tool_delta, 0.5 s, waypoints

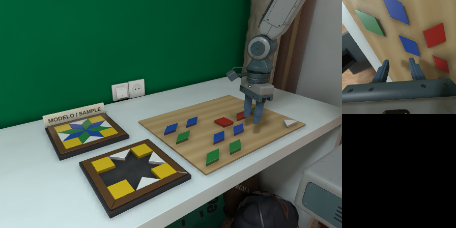R 265 341 715, 0 100 0, -28 0 96, 45. Base. Camera 418, 0 42 91, 100 0 0

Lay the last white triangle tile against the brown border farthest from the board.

R320529516500500463500 B500500500
